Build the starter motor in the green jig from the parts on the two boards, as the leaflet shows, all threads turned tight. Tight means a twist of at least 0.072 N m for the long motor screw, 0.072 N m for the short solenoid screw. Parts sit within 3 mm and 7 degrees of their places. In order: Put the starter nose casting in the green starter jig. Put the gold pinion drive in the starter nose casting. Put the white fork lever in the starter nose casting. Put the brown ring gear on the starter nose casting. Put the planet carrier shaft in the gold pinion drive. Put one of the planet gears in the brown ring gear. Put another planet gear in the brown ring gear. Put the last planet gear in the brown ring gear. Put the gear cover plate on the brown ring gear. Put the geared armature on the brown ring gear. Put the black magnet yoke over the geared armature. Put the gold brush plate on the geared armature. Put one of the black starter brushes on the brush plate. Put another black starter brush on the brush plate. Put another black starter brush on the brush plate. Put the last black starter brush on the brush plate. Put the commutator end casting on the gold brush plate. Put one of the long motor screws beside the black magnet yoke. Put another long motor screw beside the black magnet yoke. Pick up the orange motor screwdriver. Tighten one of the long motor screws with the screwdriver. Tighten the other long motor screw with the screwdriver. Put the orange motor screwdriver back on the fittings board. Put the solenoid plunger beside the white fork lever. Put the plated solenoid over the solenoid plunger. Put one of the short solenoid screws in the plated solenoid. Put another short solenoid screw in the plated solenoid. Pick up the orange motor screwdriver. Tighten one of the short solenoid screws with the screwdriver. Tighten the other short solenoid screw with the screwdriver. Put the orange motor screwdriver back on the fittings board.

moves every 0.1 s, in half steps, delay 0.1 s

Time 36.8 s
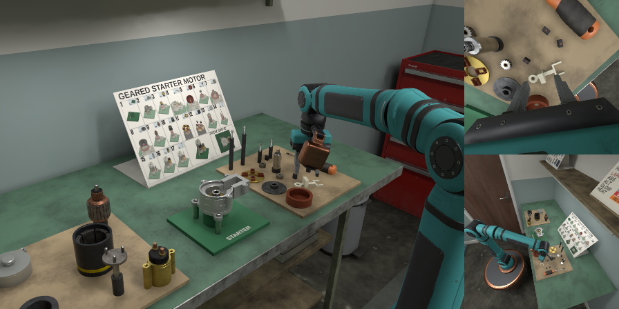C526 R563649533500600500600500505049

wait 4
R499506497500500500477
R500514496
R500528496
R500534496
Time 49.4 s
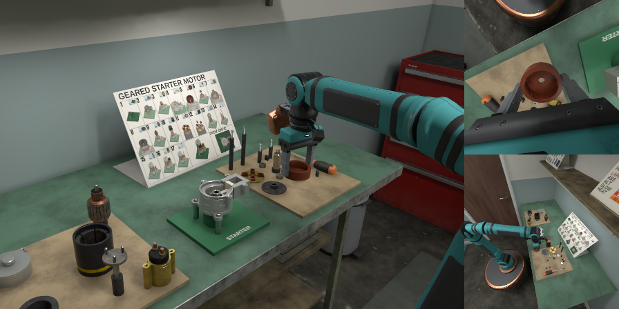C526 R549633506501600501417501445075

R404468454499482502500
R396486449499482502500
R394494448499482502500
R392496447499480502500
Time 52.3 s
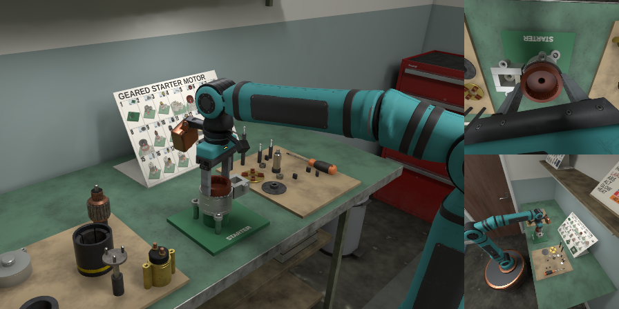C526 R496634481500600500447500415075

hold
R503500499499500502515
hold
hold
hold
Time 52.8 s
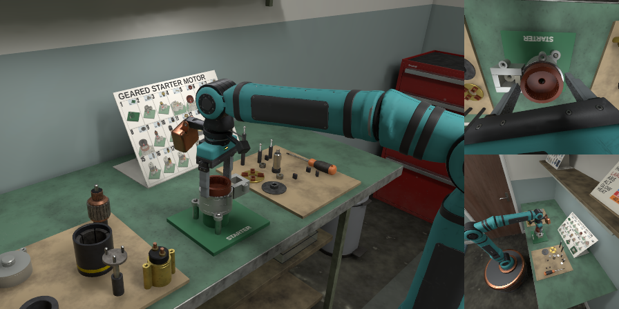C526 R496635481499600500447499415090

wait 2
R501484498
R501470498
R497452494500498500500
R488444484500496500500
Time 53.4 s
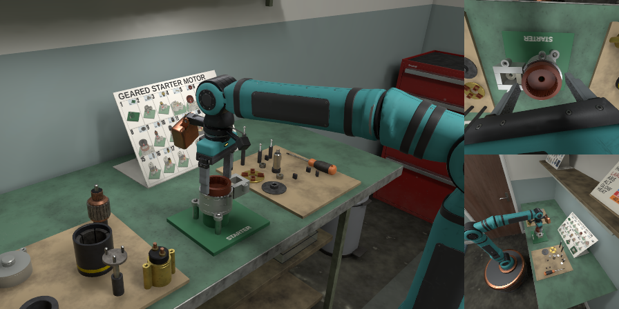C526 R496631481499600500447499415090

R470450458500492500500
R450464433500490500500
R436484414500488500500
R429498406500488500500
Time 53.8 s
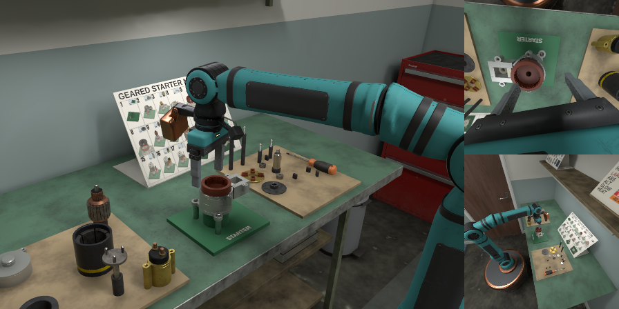C526 R489623473500600500452500412090

R426504402500490500500
R424506401500490500460
R424506401499492502500
R424508401499492502500
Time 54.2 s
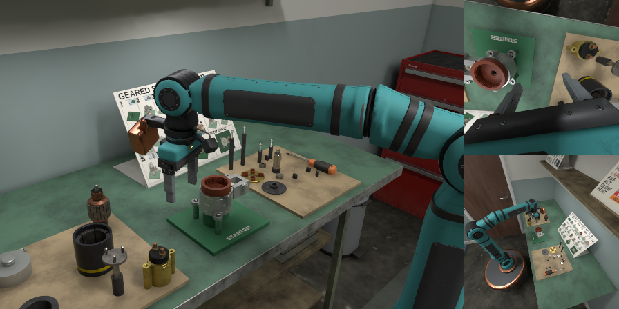C526 R475624455500600501458501409071

R426506402499492502500
R426506402497492501500
R424508401497492501500
R426508402497492501500
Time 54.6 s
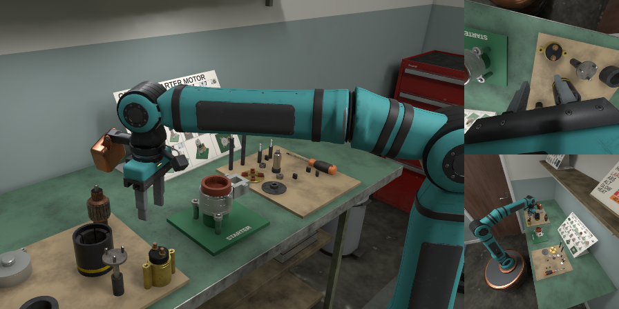C526 R461626436500600501463501407050

R430506408499492502500
R440504419499492502500
R456504439
R471502461
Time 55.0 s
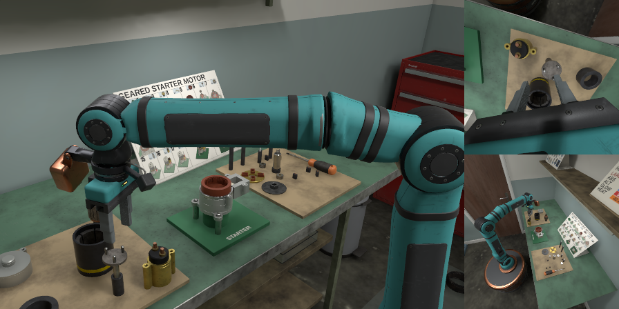C526 R448627420500600501468501405050

R486500481
hold
hold
hold
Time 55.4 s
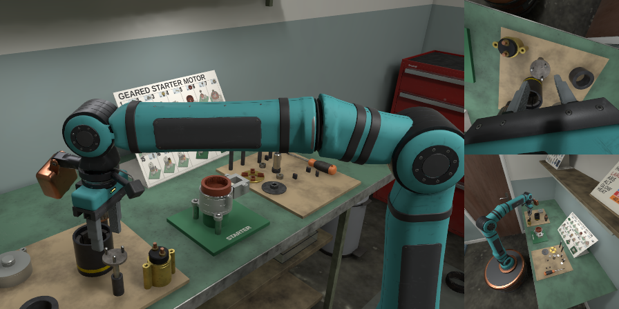C526 R445628416500600500468500405050

hold
hold
R503496502
hold
hold
R503498502
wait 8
R503504499500494500467
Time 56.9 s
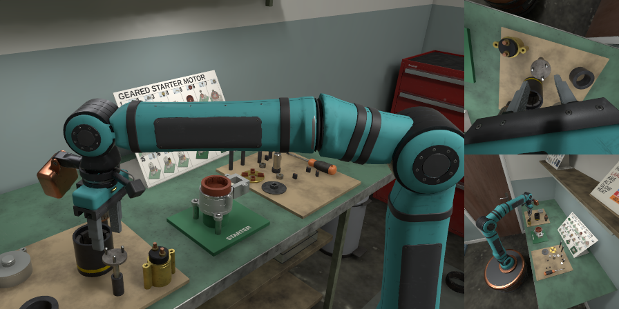C526 R445628417499600500468500405050

R503514499500490500500
R504528497500488500500
R504536497500488500500
R503532499
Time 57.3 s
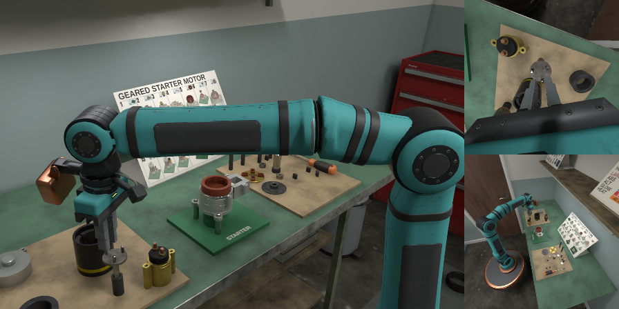C526 R445631416500600500474500403017

R502522501
R502510501
hold
hold
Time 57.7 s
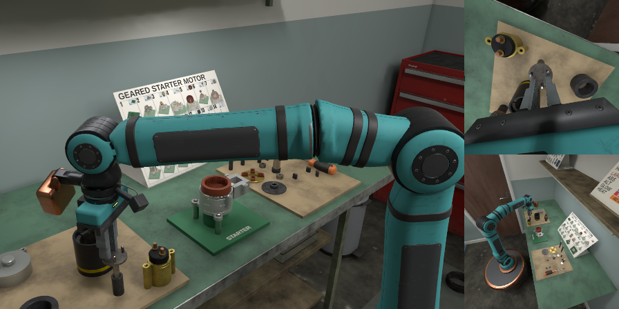C526 R445636416500600500476500403017

R503496499500500500483
hold
hold
hold
hold
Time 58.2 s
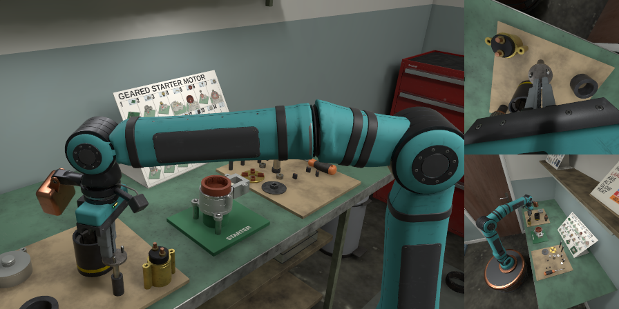C526 R445636416500600500476500403005

hold
R502484501
R502470501
R503448502
R504434500
R504434500
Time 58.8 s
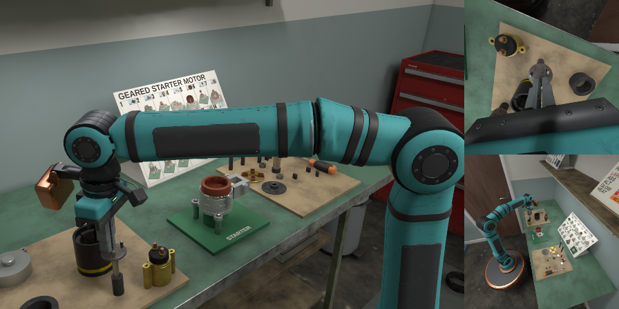C526 R445631416500600500476500403005

R503442502
R510440510
R519432524
R539428549
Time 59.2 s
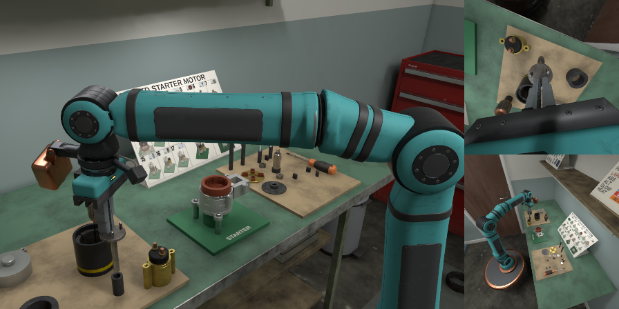C526 R445620417500600500476500403005

R555434574
R569448591
R574462598
R576472602
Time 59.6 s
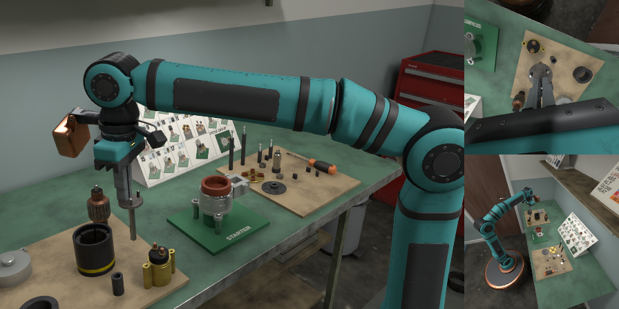C526 R454608429499600500476499403005

R576476602
R575474603
R576474602501502498500
R576474602
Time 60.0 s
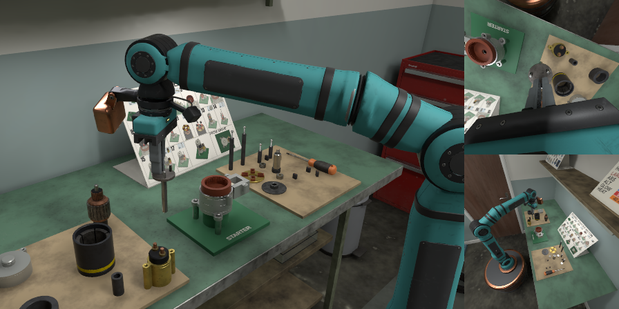C526 R468604447499600499476499403005

R576476602501502498500
R575476603503504499500
R575480601
R569494591500504500500
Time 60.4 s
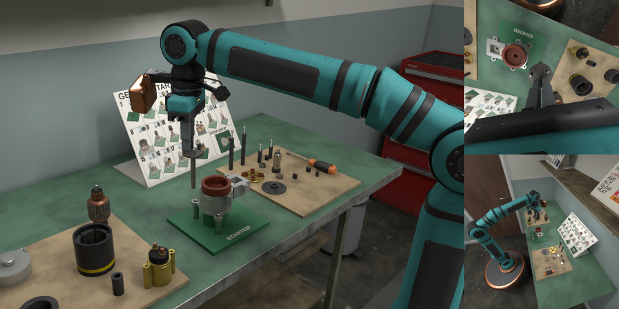C526 R481600467500600499475499403005

R559510576500504500500
R536524550
R519528524
R507520508
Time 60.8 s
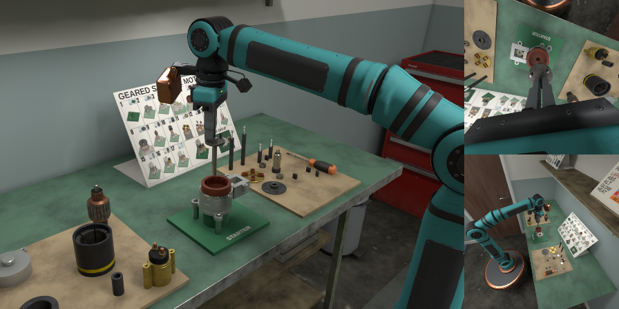C526 R492601481499600499472499404005

hold
hold
R501498498
hold
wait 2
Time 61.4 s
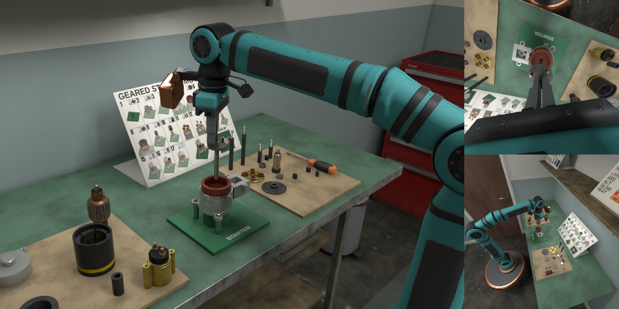C526 R493604482500600500472500404005

hold
R500498496
hold
hold
R503496499
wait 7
R503504499501498498500
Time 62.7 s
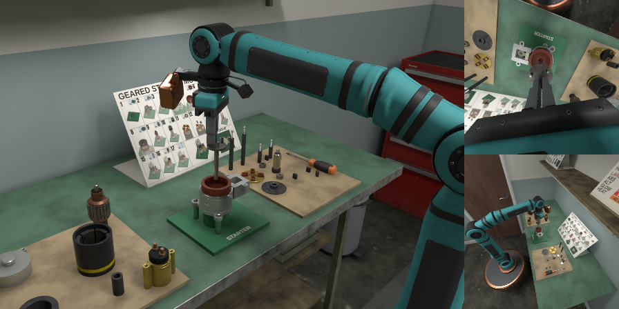C526 R492604482500600500472500404005

R504510497501496498500
R504524497
R504532497
R503532499
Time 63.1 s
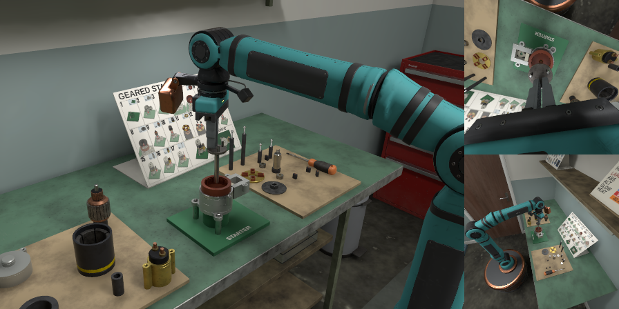C526 R493607482501600500474500403005

R503524499
R503516499
R501514498
R501512498
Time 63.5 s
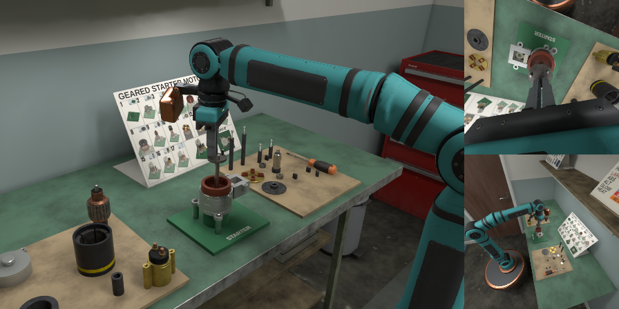C526 R493612482501600500474500403005

R501512498
hold
hold
hold
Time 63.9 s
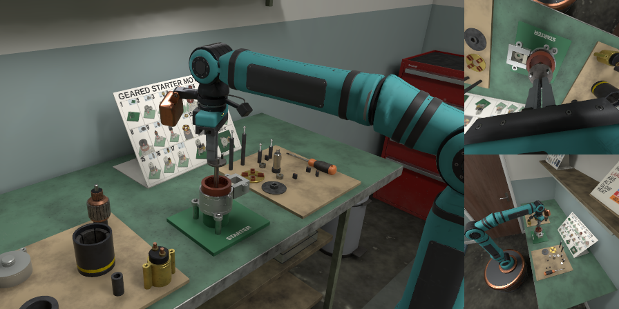C526 R493614482501600500474500403005

R503508499
R503522499
R503538499
R501546498
R501552498
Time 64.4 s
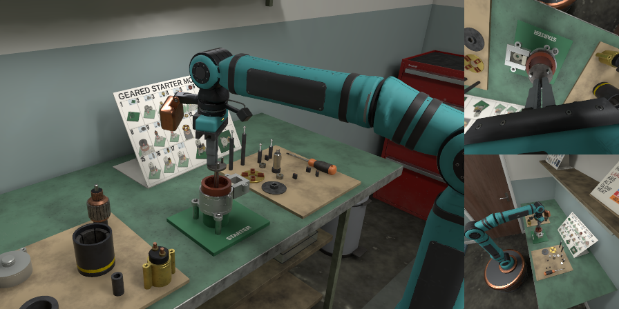C526 R493618482501600500474500403005

R501552498
R503550499
R503544499
R503532499
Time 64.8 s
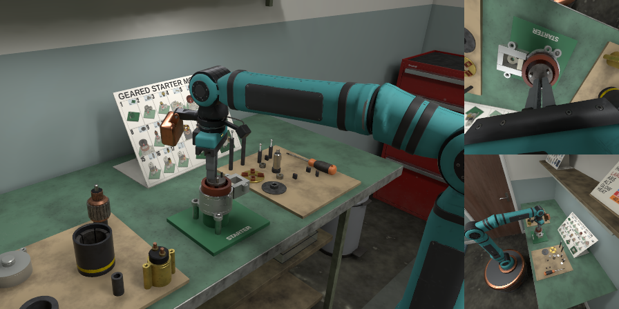C526 R493629482501600500474500403005

R503520499
hold
R501498498
hold
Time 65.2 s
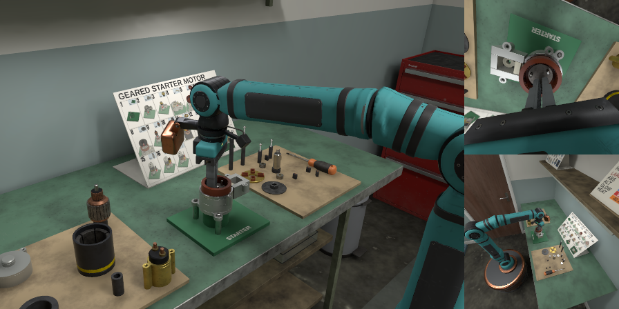C526 R493633482501600500474500403005

hold
R501498498502500501510
R503498499502500501505
hold
hold
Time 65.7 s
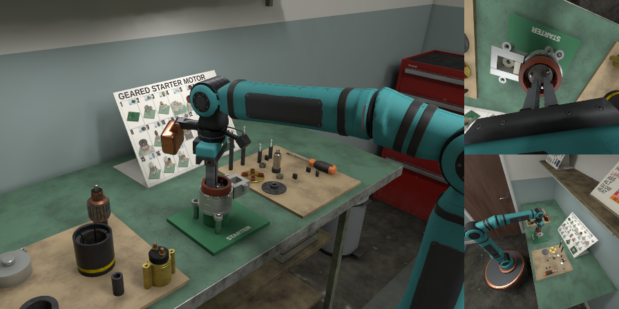C526 R493633482500600501474501403010

hold
R501498498
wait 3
R503484499
R503466499
R503436499
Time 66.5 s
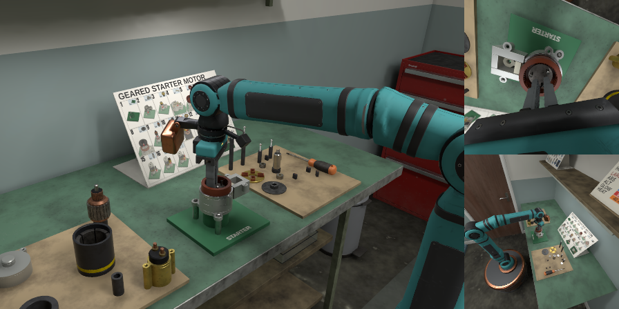C526 R493632482500600501474501403010

R503410499
R504386500
R511376501
R519372503
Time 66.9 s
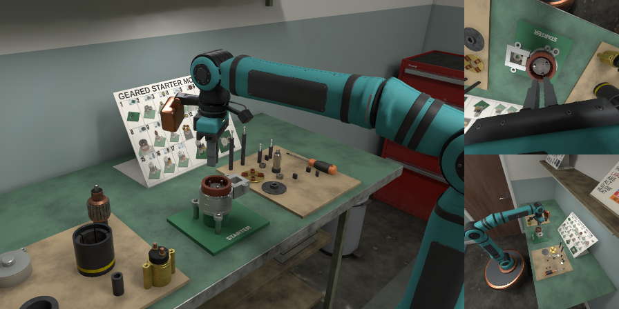C526 R493615482500600501474501403010

R529372505498502499500
R546380507498510499500
R564392513500520500540
R587422516500532500500
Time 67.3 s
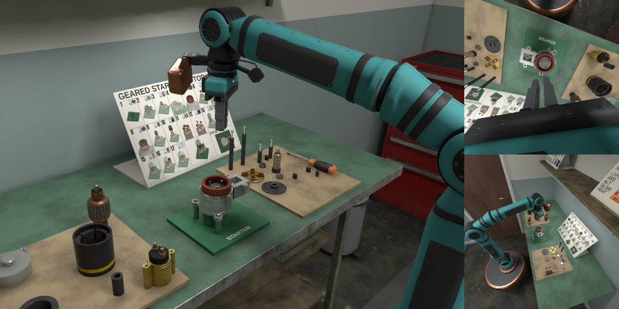C526 R499592483500600500470500404010

R605454521500540500500
R615490527500542500500
R616516539501542498500
R608530557501542498500
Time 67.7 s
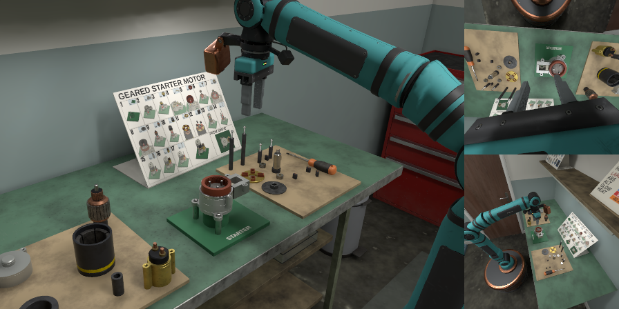C526 R518585488499600500448500415050

R593536579501542498500
R571536599501536498500
R549534614501526498500
R528530623501518498500
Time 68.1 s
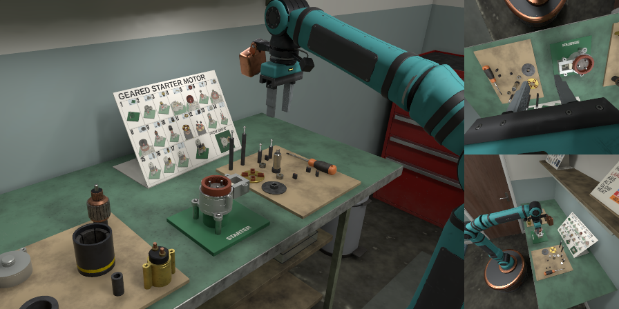C526 R534591503499600500428500430050

R514528627501514498500
R501528626501512498500
R492532626501512498500
R489542622501512498500
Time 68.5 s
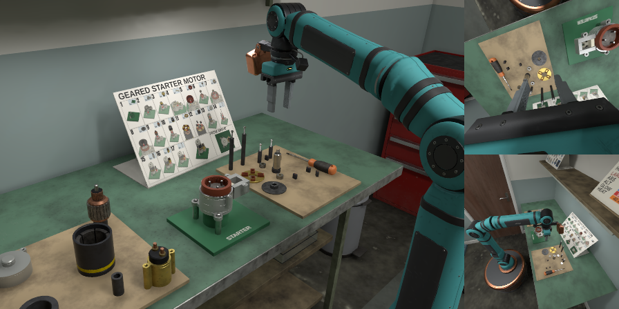C526 R536596527500600500422500437050

R489556615502514501500
R489572602502514501500
R490586588502514501500
R492600573503514499500
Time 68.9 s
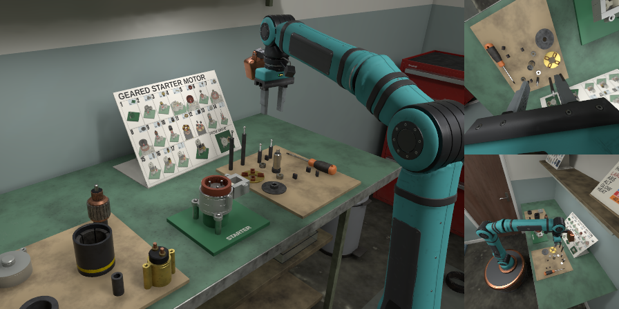C526 R534608548500600499417500445050

R495612559503516499500
R496620541501514498500
R496622528500514500500
R497618517502512501500
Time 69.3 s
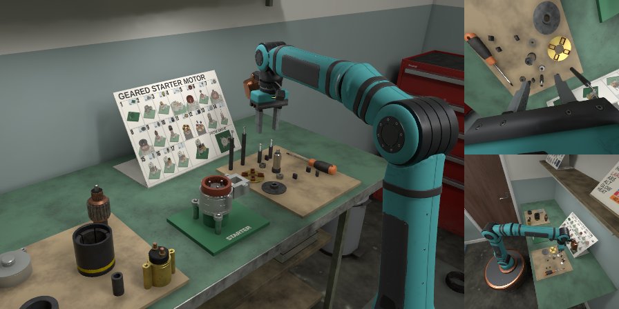C526 R533629559501600500412500453050

R500606509502512501500
R502580501502508501500
R501552498
R500524496502502501500
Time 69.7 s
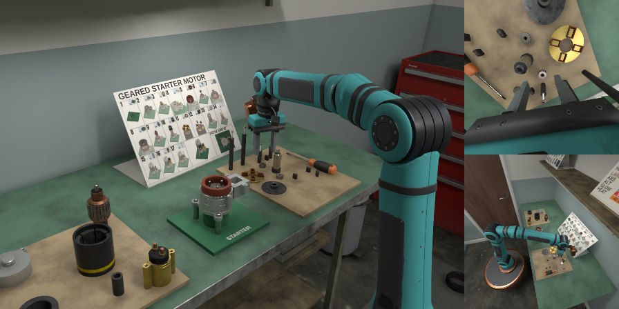C526 R533648561500600500409500459050

hold
hold
R501496498
hold
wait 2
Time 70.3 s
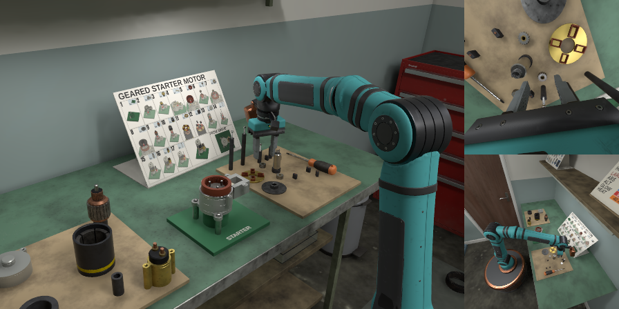C526 R532650561500600500409500459050

R499496497
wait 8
R500506496500500500483
R500514496
R499528497498500499500
R499536497
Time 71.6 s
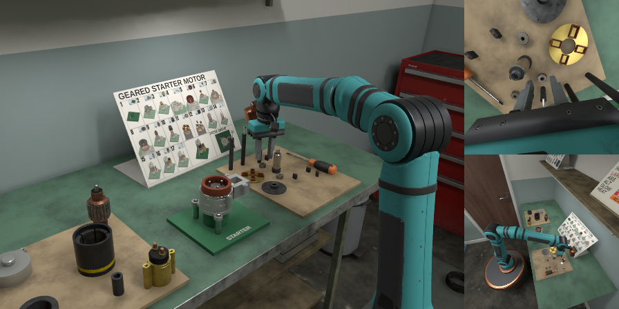C526 R532652560500600500409500459033

R499534497
R501522498
R501510498
hold
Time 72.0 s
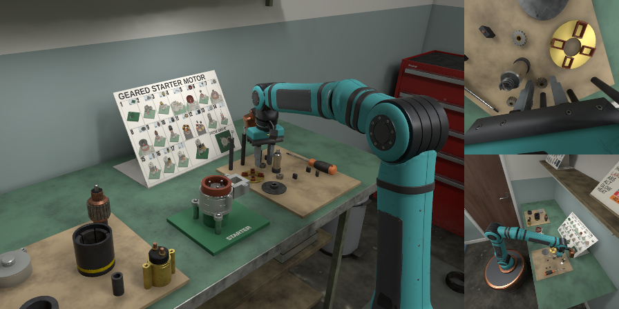C526 R532658561500600499409500459033

hold
R499498497500500500476
hold
hold
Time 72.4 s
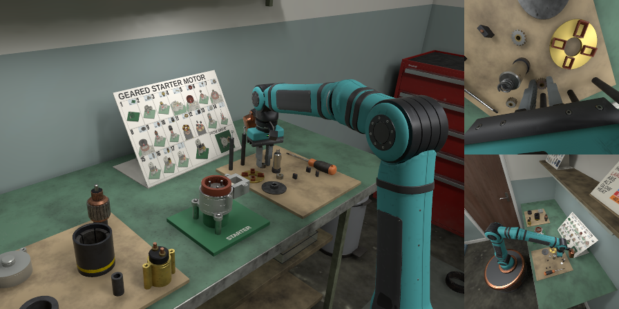C526 R532658561500600499409500459020

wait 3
R507488499
R512478502
R521466507
R527456508
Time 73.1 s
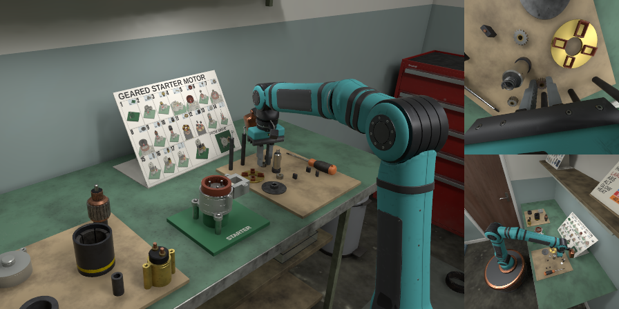C526 R533657561500600499409500459019

R521436507501496498500
R508418498501492498500
R492410477500490500500
R481414453500490500500
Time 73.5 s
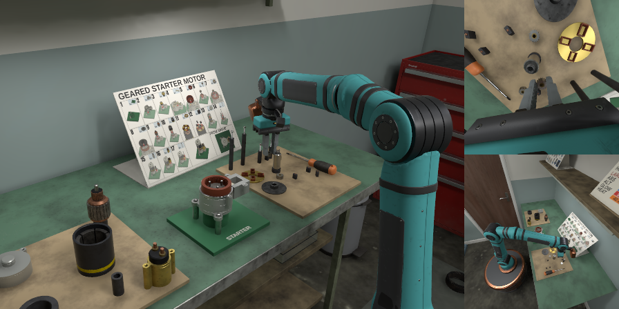C526 R537646563501600500410500457019

R466428424500486500500
R457446405500484500500
R452460393500484500500
R450468388499486502500
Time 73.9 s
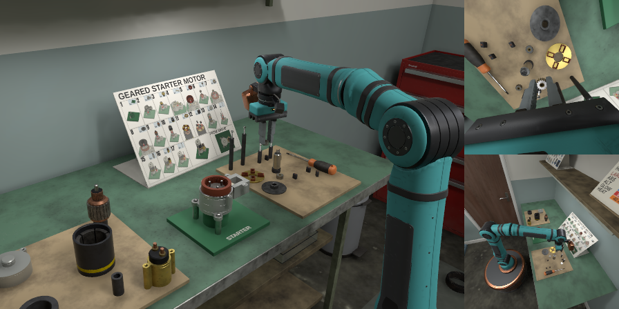C526 R531633551501600500414501450019

R449474385499488502500
R449476385499488502500
R449478385500486500500
R449478385500484500500
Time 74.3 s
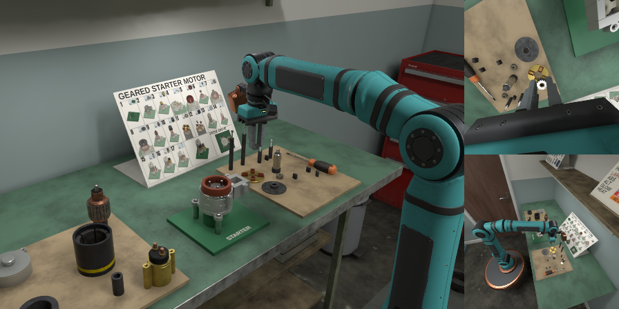C526 R522628530501600500418501442019

R449476385499482502500
R449476385497478501500
R448476387497478501500
R447478386499476502500
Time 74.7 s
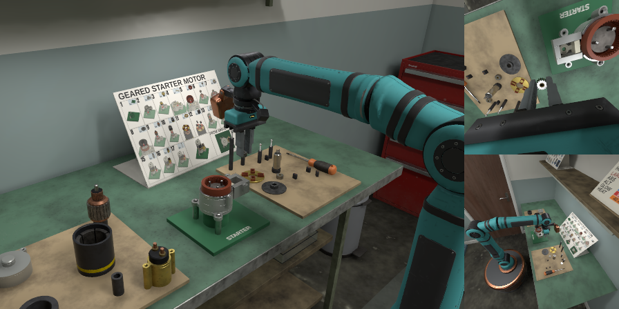C526 R512624509501600500426501433019

R448480387499476502500
R450484388499476502500
R456498398497476501500
R462514415497478501500
